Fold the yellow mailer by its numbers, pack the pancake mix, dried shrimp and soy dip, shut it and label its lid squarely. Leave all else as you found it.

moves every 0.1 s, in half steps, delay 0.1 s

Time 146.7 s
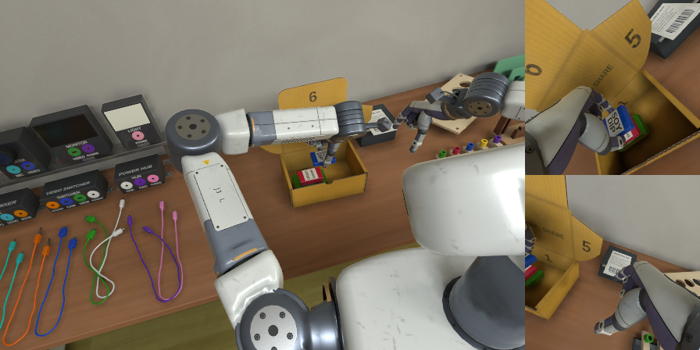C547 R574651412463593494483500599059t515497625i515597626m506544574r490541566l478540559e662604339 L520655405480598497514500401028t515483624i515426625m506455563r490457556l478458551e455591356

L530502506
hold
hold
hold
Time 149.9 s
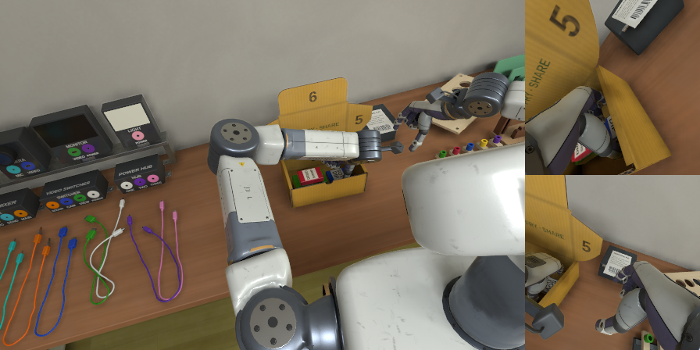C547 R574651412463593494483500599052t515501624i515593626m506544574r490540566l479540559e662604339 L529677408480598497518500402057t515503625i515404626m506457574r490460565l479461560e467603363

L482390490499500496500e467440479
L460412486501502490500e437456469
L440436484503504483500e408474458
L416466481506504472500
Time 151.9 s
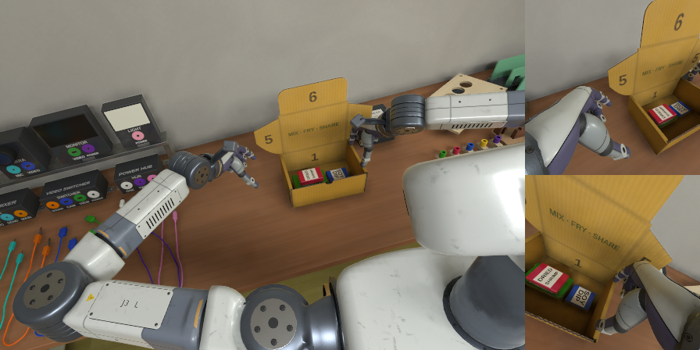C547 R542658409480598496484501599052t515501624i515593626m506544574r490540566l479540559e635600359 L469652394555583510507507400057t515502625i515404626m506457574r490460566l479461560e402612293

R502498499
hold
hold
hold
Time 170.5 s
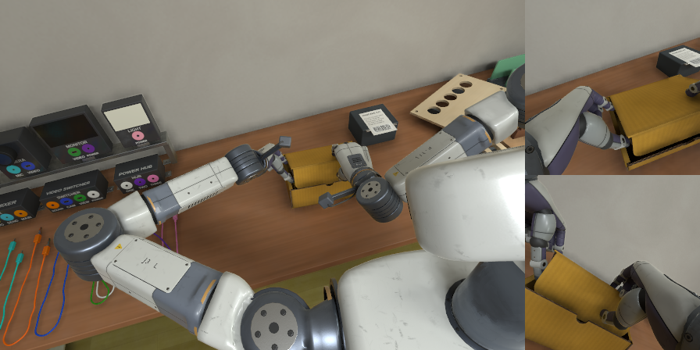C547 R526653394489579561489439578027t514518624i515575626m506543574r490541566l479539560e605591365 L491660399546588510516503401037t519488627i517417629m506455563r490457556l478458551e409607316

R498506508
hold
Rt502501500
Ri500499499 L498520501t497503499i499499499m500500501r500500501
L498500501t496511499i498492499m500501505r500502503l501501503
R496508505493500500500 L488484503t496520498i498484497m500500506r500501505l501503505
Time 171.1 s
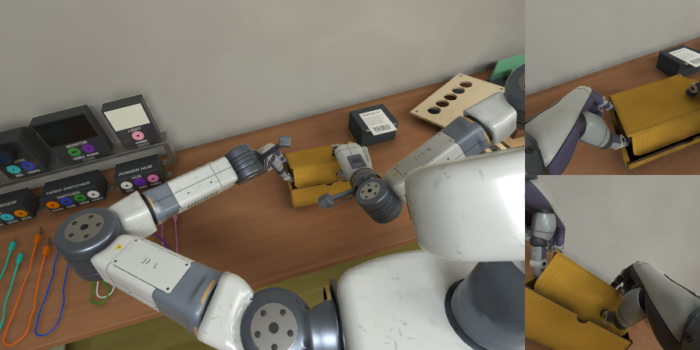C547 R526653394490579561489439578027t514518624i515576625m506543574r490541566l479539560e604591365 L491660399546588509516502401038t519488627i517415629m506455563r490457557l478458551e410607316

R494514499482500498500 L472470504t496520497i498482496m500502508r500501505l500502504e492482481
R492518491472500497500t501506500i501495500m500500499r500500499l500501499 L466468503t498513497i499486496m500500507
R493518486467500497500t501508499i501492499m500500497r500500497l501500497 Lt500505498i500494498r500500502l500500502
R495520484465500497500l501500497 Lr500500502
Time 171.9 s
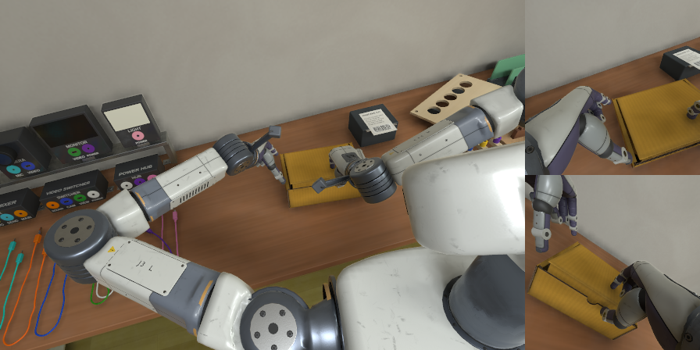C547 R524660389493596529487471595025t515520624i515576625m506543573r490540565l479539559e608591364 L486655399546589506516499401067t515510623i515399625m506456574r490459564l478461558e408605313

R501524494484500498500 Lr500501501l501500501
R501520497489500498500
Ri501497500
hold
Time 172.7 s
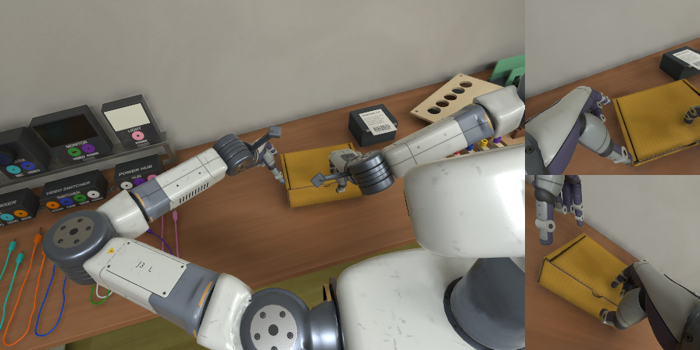C547 R524662388494598518487481597028t515518624i514579626m506543574r490540566l479539559e609593365 L486655399546589507516499401068t515510623i515398625m506456574r490460566l479461560e408605313

Ri502492499 L498500501
Ri501491499
L497500499
Ri501491499
Ri502490499
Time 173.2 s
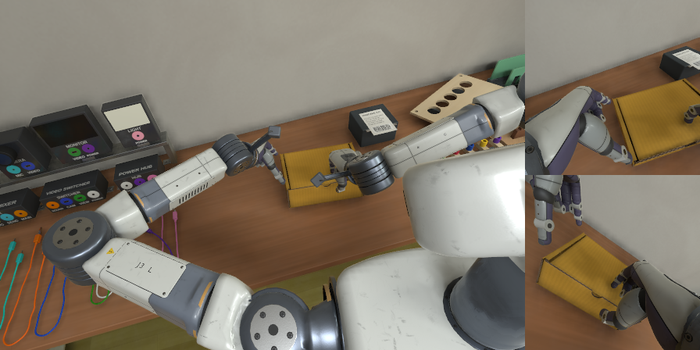C547 R524662388494598519487481597027t515518624i515578625m506543574r490540566l479539559e609593365 L486655398546589507516499401068t515510624i515398625m506456574r490460566l479461560e408605312

hold
R502508499t500505500i501490500 L501500504500502500500t500492501i500505501
R508478505499500498500t500502500i500497500 L500492514500514500500t500486501i500511501
R519446514504498499500t500511498i501488498m500500498r500500499l500500499e527468487 L498484525500526500500t500487500i500509500
R543442536518498502500t502522495i503479495m500500497r500500497l500500497e553468482 L497476533500534500500t500490500i500505499
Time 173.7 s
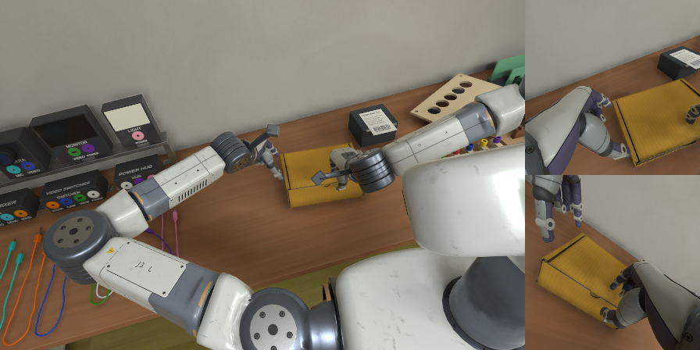C547 R525660388494598518487481597022t515521624i515573625m506543574r490540566l479539559e610592364 L485654400546589504510499400052t515499625i515408627m506456574r490460566l479461560e408605313

R567468554529498505500t503528491i504473491m500500497l501500497e572488482 L497476533500536500500t500489500i500506499
R583492565535496506500t499497502i498502502m500500502r500500502l500500502e585510480 L497476533500534500500t500488500i500509500
R586500570537496505500t499494503i498506503m500500502r500500502l500500502e587522479 L499478534500534500500t500490500i500510500
R584504570537498505500t498487504i497512504m500500503r500500502l500500502e581530478 L499476534502536499500t500491500i500511500
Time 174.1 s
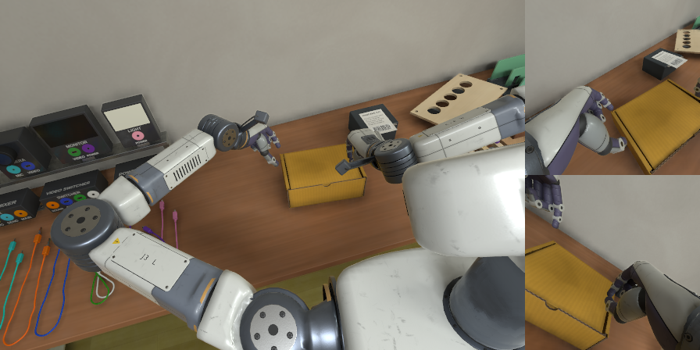C547 R539653400491592537485462591000t516536622i517558623m506543572r491540565l479539558e623589361 L485649406546588493486499401034t515485625i515417626m506456574r490460566l479461560e410603317

R579504566537498505500e576536477 L498478530502534499500t500492500i500511500
R580506567538498506500e572544475 L498488518502522499500t500495499i500507499l500500499
R584510570539496505500e568548472 Lt500498500i500504500l500501500
R579522566539496505500e556556476 L500500500t501494498i501509498m500500499r500500499l500500499
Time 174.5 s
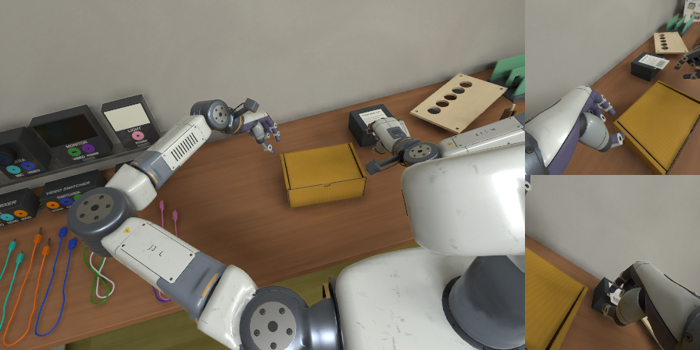C547 R555654415487580559486439578012t515528624i515566625m506543574r491540566l479539559e639596356 L484645411545588485468500405019t515477624i515429625m506456574r490460566l479461559e414604324

R570536559537498505500 Lt501485497i502517496m500500497r500500497l500500498
R554554550533500507500 L500500500t500501500i500499500m500500501r500500501l500500501
R543560541530502506500e507574500 Ll500500501e500498500
R524544522519500504500 Li498491502m500500502r500500502
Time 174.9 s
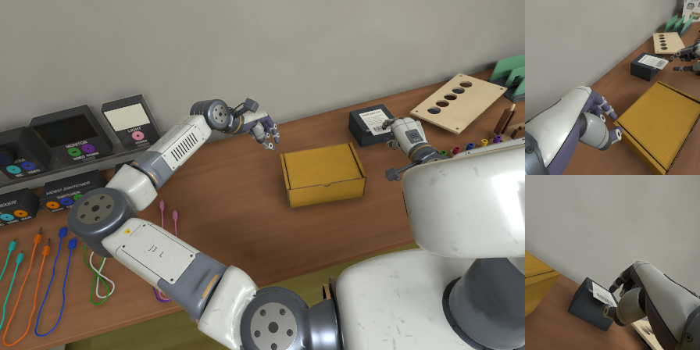C547 R568661427484563576487422562012t515527624i515566625m506543575r491540566l479539559e648608352 L484645411544588485468500405010t516471623i516436624m507456573r490460565l479461559e414604324

R508518509
R500502500503500501500
hold
hold
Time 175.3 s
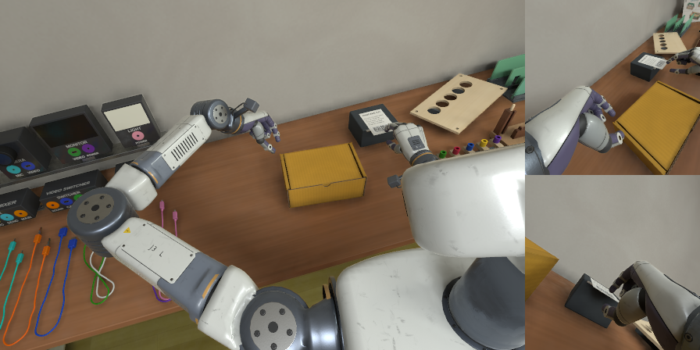C547 R570665429483558580488418556013t515527624i515566625m506543575r491540566l479539559e648615352 L484645411544588485468500405018t515476624i515431625m507456574r490460566l478461559e414604324

hold
hold
R501496497
R501496494 L501500497
hold
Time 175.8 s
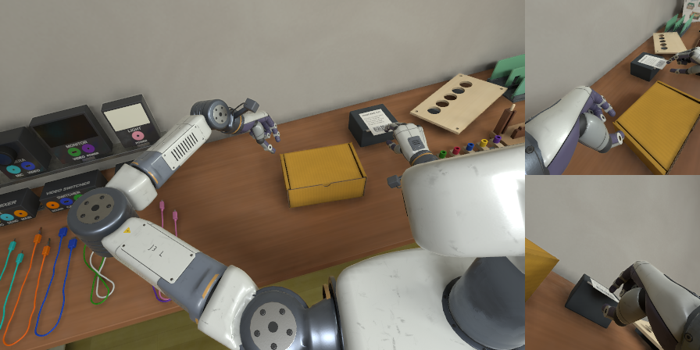C547 R570665429483557580488418556013t515527624i515566625m506543575r491540566l479539559e648615352 L485645411544588485468500405018t515477624i515431625m507456574r490460566l478461559e414604324

hold
hold
R495502518
R491504534
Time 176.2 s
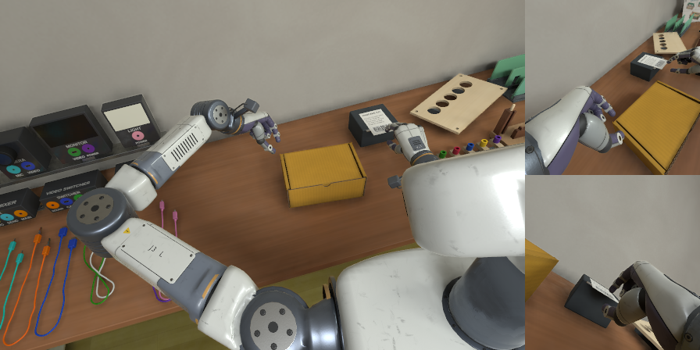C547 R570665428483557580488418556013t515527624i515566625m506543575r491540566l479539559e648615352 L485645411544588485468500405018t515477624i515431625m507456574r490460566l478461559e414604324

R490504540e477500515
R491502534
R494500520 L500500500
hold
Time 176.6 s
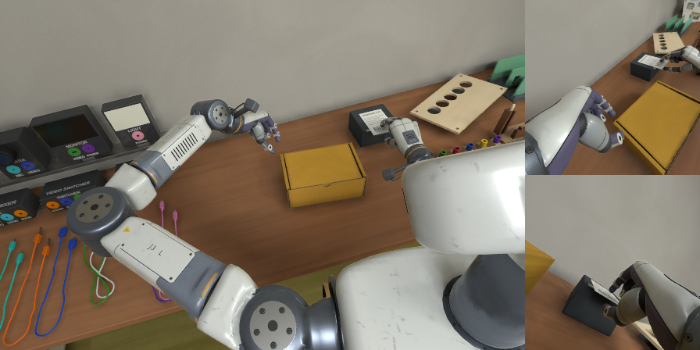C547 R569665436483557580488418556013t515527624i515566625m506543575r491540566l479539559e645615354 L485645411544588485468500405018t515477624i515431625m507456574r490460566l478461559e414603324

hold
hold
Rt500505500i500496500
hold
Ri500495500
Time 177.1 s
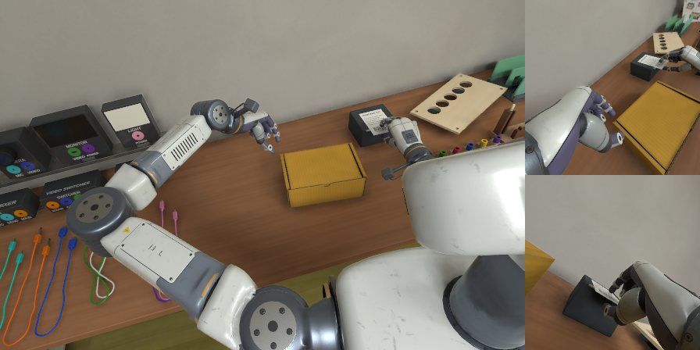C547 R569665436483557580488418556009t515530624i515564625m506543574r491540566l479539559e644615355 L485645411544588485468500405018t515477624i515431625m507456574r490460566l478461559e414603324

Rt500503500i500495500
Rt500503500i500495500
Rt500503500i501495500
Rt500503500i501495500
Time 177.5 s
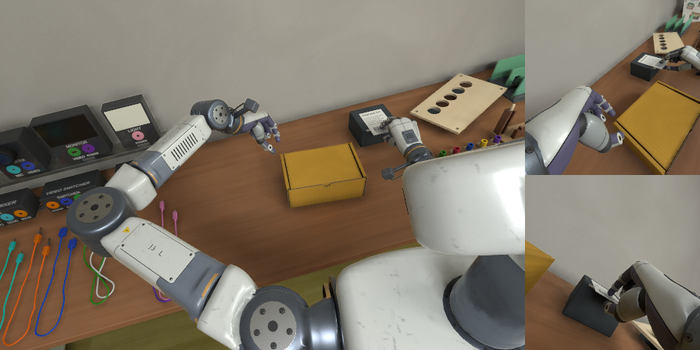C547 R569665436483557580488418556002t515534624i516558626m506543574r491540566l479539559e644615355 L485645411544588485468500405018t515477624i515431625m507456574r490460566l478461559e414603324

Rt500503500i501495500
Rt500504501i500495500
Rt500504500i500500499
Rt500506499i500500499
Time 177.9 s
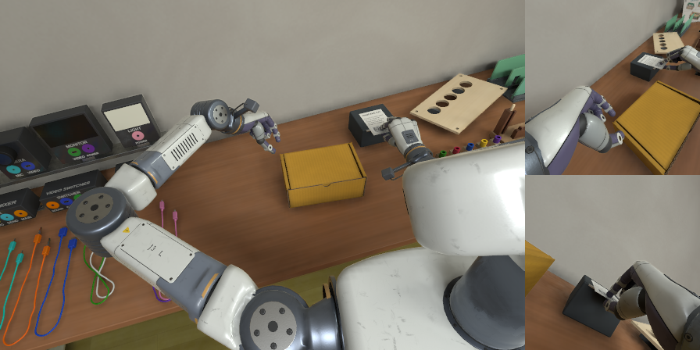C547 R569665436483557580488418556000t515536625i516555626m506543574r491540566l479539559e644615355 L485645411544588485468500405018t515477624i515431625m507456574r490460566l478461559e414603324

Ri501493498m500500499
Ri501491498m500500497r499500498l500501498
Rr500500497
Ri501493498m500500497r500500497l500500497
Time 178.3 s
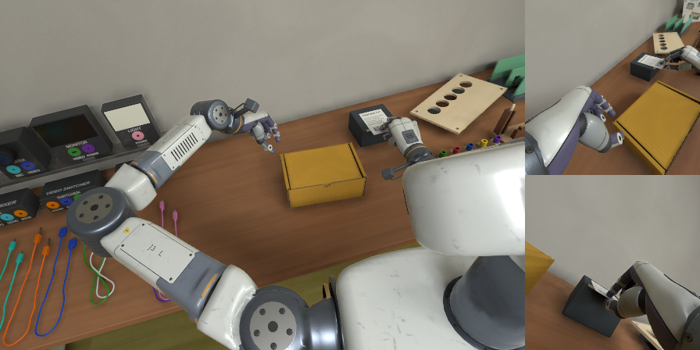C547 R569665436483557580488418556000t515537625i516554626m506543572r490540565l479539558e644615355 L485645411544588485468500405018t515477624i515431625m507456574r490460566l478461559e414603324

Rt501505498m500500497r500500497l500500498
Rr500501498
Rm500500498l500501499
hold
R500500500
R502490496
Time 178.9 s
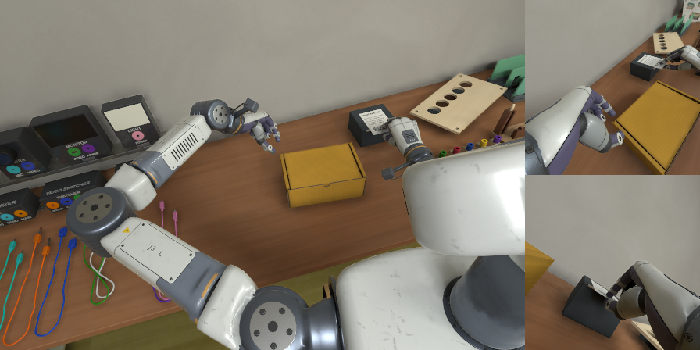C547 R569665436483557580489418556000t515537624i516553626m506543568r490541561l478540555e644615355 L485645411544588485468500405018t515477624i515431625m507456574r490460566l478461559e414603324

R502474492
R502452489e515468490 Le500502500
R502430484e516456487
R497420485502500499500e516452487 Le501500502
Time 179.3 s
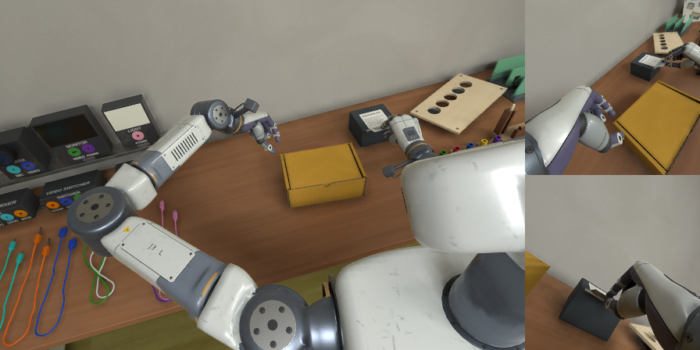C547 R569661435483558580488418556000t515540624i517551625m506543568r490541561l478540555e646612354 L485645411544588485468500405018t515477624i515431625m507456574r490460566l478461559e414604324

R486424483e506458491
R472436475502502499500e496464501
R455454465500504500500e479476511
R433466456501504502500e457484526
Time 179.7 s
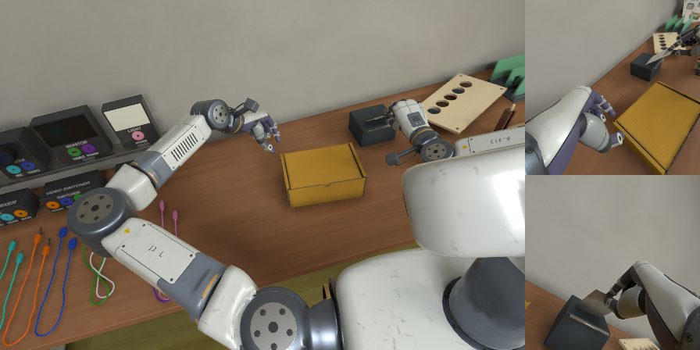C547 R567646431484557581488418556000t515539624i517551625m506543568r490541561l478540555e648604352 L485645411544588485468500405018t515477624i515431625m507456574r490460566l478461559e414604324

R417480447503504501500e438494536
R411488444503506501500e426502541
R411488444503506501500e416506540
R411488444503506501500e413506538
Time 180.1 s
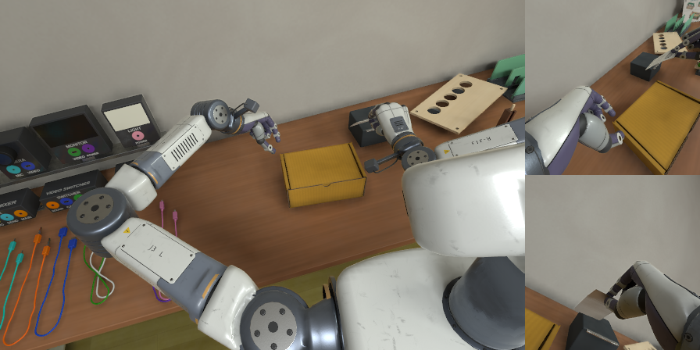C547 R552641421486556582490417555000t515539624i517551625m506543568r490541561l478540555e637602358 L485645411544588485468500405018t515477624i515431625m507456574r490460566l478461559e414604324

R408490443503504501500e400508534
R406492440503506501500e398512531
R406492440503506501500e394516524
R404492441503506501500e385516518
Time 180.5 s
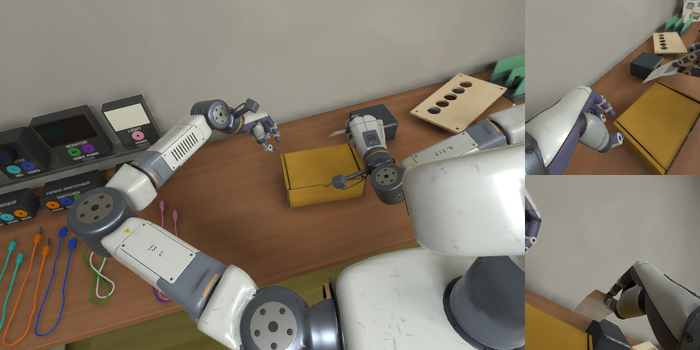C547 R533639410489554583493416554000t515539624i517551625m506543568r490541561l478540555e618603365 L485645411544588485468500405018t515477624i515431625m507456574r490460566l478461559e414604324

R411494444e388514508
R443496463502504499500t499502500
hold
hold
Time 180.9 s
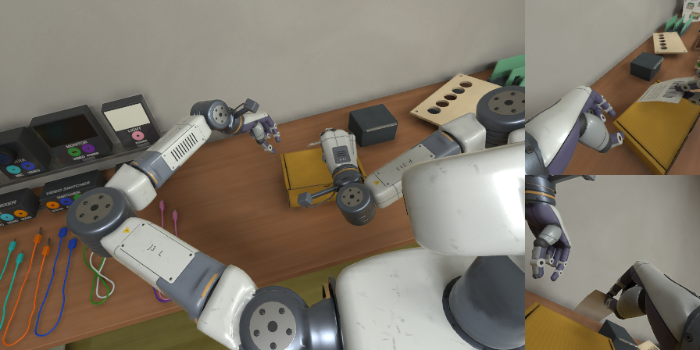C547 R517637399492553584494415553000t515539624i517551625m506543568r490541561l478540555e598606367 L484645410544588485468500405018t515477624i515431625m507456574r490460566l478461559e414604324

hold
R500500500
R497506499499500503500
R499518498498504508500
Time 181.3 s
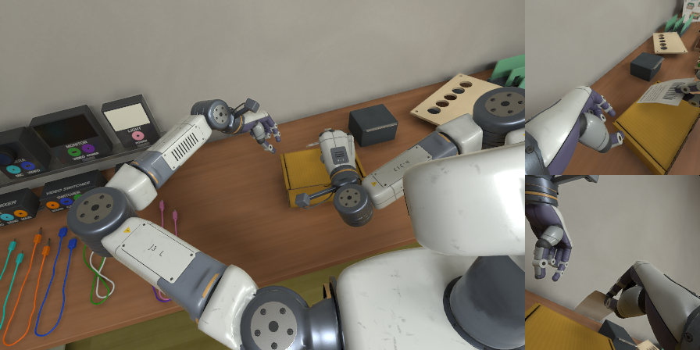C547 R517637399493553584494415553000t515539624i517551625m506543568r490541561l478540555e597606367 L485645411544588485468500405018t515477624i515431625m507456574r490460566l478461559e414604324

R501526497499506513500
R499530496499508513500
R501534490498506508500 L523508499501504502500
R501542480e482530498 L564520496502512503500
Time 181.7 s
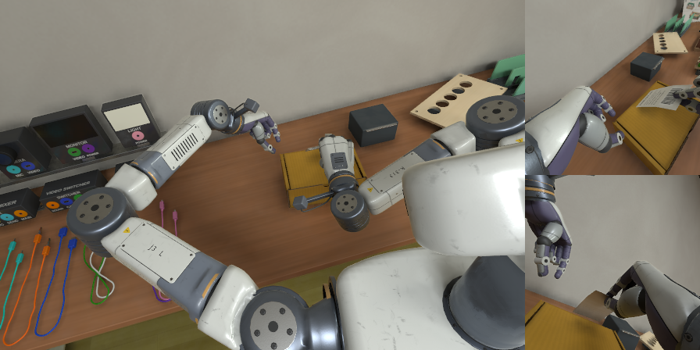C547 R516642398492553584502416554000t515539624i517551625m506543568r490541561l478540555e595612367 L485645411544588485468500405018t515477624i515431625m507456574r490460566l478461559e414604324

R502546475499502503500e487532499 L597530494505516504500
R504550473e492554495 L607534495505518504500
R504550476e501564494 L598538493504516502500
R501546480e505564492 L588536495504514502500
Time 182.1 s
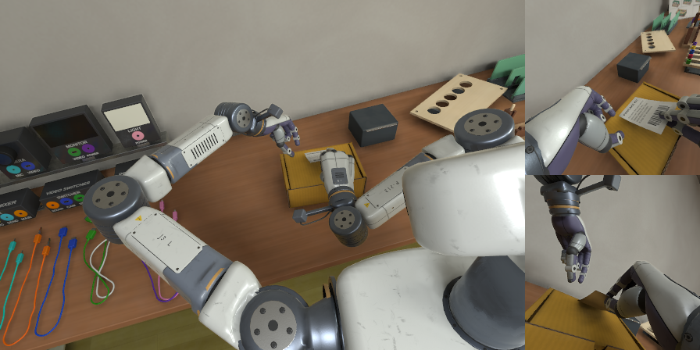C547 R517651394492553584505416554000t515539624i517551625m506543568r490541561l478540555e593620367 L500650410541590483459501409018t515477624i515431625m507456574r490460566l478461559e419604331

R501534487e505550492 L566538495504510502500
R501516494e504526495 L538536496501506502500
Re502506499 L515534497500504500500
L503532498
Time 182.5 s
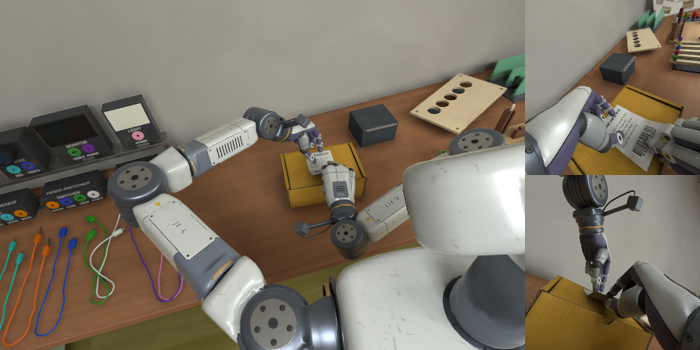C547 R517657391492553584505416554000t515539624i517551625m506543568r490541561l478540555e594629366 L514658409538591481452502413018t515477624i515431625m507456574r490460566l478461559e425605339

Rt501504499 L500526500
Rt501506498 L499522498t498498500i500499500
hold
Lt498499500i499500500
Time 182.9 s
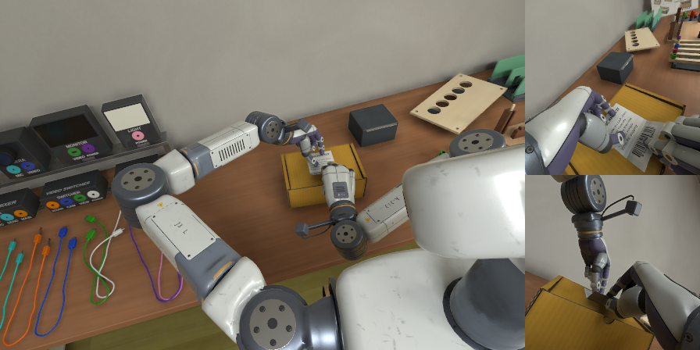C547 R517658391492553584505416554000t515537625i517550625m506543568r490541561l478540555e594629366 L515660409538591482451503413019t517478624i515431625m507456574r490460566l478461559e426606340

Rt501506498 Lt498495499i500505499m500500498r500500499l501500499
Rt501504499i500498500 Lt499492499i501508499m500500497r500500497l501500497
R498496501t500501500i500499500e502506499 Lt499491499m500500497
R498494501t500499500i500501500e506512498 Lm500500497r500500497l501500497
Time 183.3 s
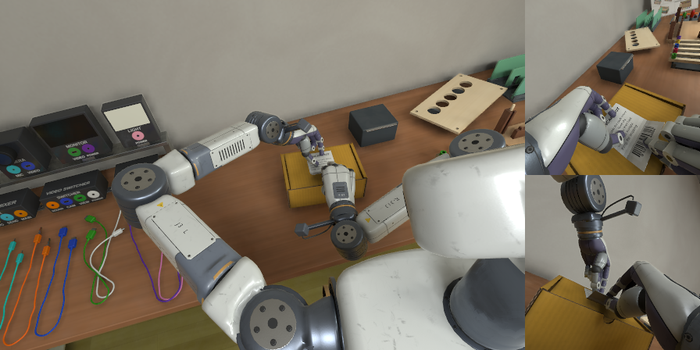C547 R517658391492553584505416554000t515538625i517551625m506543568r490541561l478540555e594629366 L515660409538591482451503413015t518476624i516435625m507456572r490460564l479461557e426606340

R500494500t500497500i499506501e508516497 Lt498495500i500501500m500500497r500500497
Rt501496499i499507500e507518496 Lt497497500i499498500m500500497r500500497l500500498
R501494502t501491499i498515501m500500503r500500502l500500502 Lt497499500i499497500m500500497r500499498l500499499
R500494500500498500500t501492499m500500504e509514496 Lt497501500i499496501m500500499
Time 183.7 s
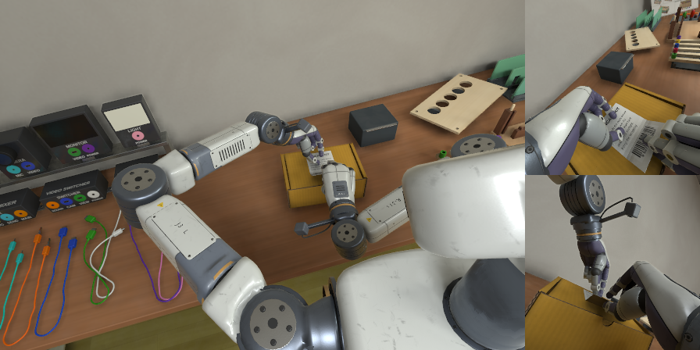C547 R517657391492553584505416554006t514529625i516556626m506543569r490541562l478540556e595633365 L515660409538591481451503413010t518472624i516437624m507456568r490460561l479461555e426606340

R502496489500490500500t501494499i499508500m500499503r500500502e523522495 Lt497502500i499495501m500500501r500499501l500499501
R505498478500482500500m500500502r500500502l500500501e538528492 Lt497503501m500500503l500500502
R507498467500476500500t502502499m500500502l500500501e549528492 Lr500500502
R506496462500470500500t501503499r500500502e558522491 Li499494502m500500503r500500502l500501502
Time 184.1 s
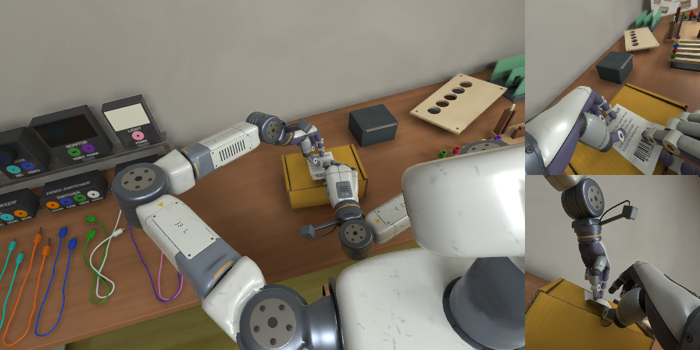C547 R518656389486553584501416554016t515522625i515564626m506543573r490541564l478540557e600636364 L515660408538590481451503413014t521476624i516438624m507456569r490459562l479460556e426606340

R507496460500466500500t501504499r500499501e566516491 Lt494498500i499493502
R507494460500464500500t500505499r500499501l501499502 Lr500500502
R505494471498474501500 Lm499500501l500500501
Rt500504500l501499501
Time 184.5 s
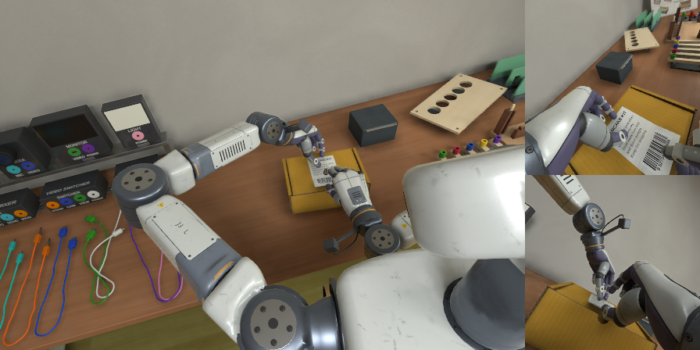C547 R518655381467553578488415552012t516527624i515564626m506543574r490540566l479539559e613639362 L515660408538591482451503413015t521477625i516438624m507456572r491459564l479461558e426607339

R499504503 Lm500500501
R499504506500500500500t499501501 Lt494499499
hold
hold
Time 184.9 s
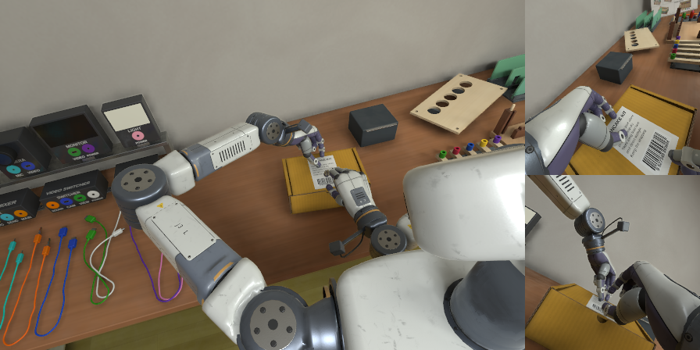C547 R518655381466553578488416552010t515529624i515564626m506543574r490540566l479539560e614638362 L515660408538590482451503413015t521477624i516438624m506456573r491459564l478461558e426607339

R541490497492492491500 L499498503t494499500m500500501l501500501
R581478492483484485500e614440485 L503478501t494500500i498491501r500500501e503480501
R604468509477484484500e643416471 L508470490t496502500i499492501l500500501
R597464527475488488500e639408457 L509474470t499503500m500500501
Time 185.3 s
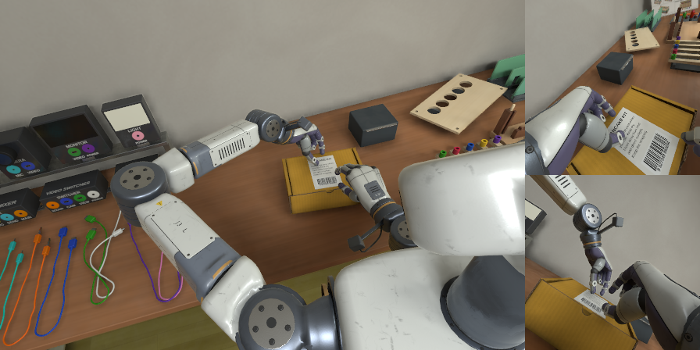C547 R531652381465563570478422559010t515529625i515564626m506543574r490540566l479539560e631629360 L516657408538591481451502413019t515477624i515429625m507456574r491459565l479461559e426604339

R589460545472492490500e629410442 L503490450
R584460555468496492500e617408433 L501500440
R584458560465500494500 L504506433
R588452557463502495500 L508508435500500500500
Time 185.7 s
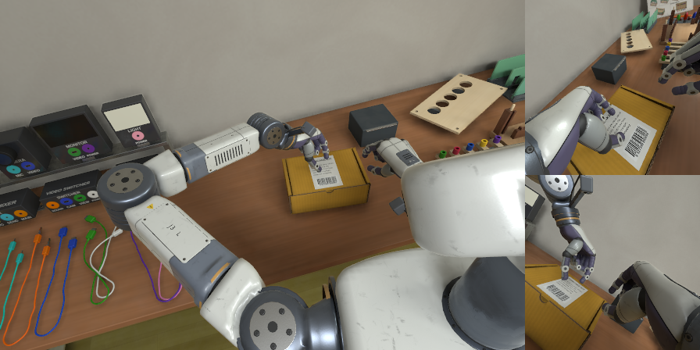C547 R546646389467576556472435571010t515529625i515564626m506543574r490540566l479539560e650615351 L516656398538591481451502413022t515479624i515428625m507456574r491459565l479461559e423602336

R588450550461504495500 L505514456
R581450540462506494500 L501522483
R551466524473504496500 L499526498
R520488508 L501526502
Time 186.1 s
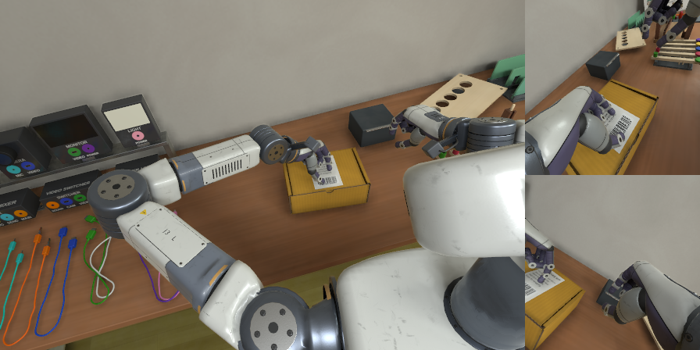C547 R564636397471588536473456585010t515529625i515564626m506543574r490540566l479539560e664601336 L517659391538591482451503413022t515479624i515428625m507456574r491459565l479461559e420602332

L501516502
Lt499499500
Li499499500
R499502503
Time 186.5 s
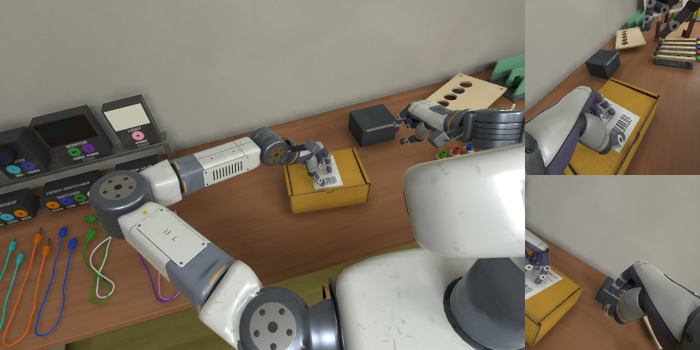C547 R564635397471589534472458586010t515529625i515564626m506543574r490540566l479539560e665599334 L517660391538591482451503413023t516480624i515428625m507456574r491459565l479461559e420603332

Re496492501
hold
Lt498498501
hold
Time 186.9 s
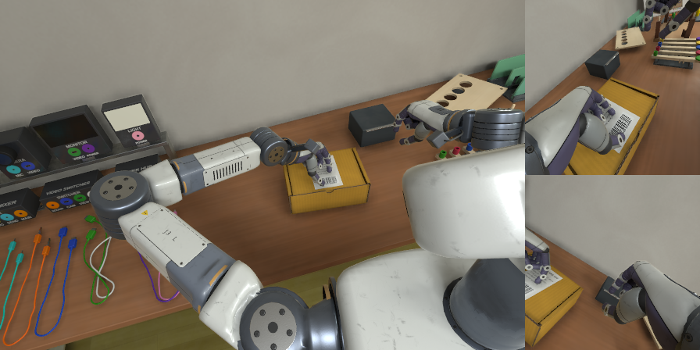C547 R564635397471589534472458587010t515529625i515564626m506543574r490540566l479539560e665598334 L517660391538591482451503413023t516480624i515428625m507456574r491459565l479461559e420603332

L500514500
Lt498498500
R502502506 Li500499500
hold
hold
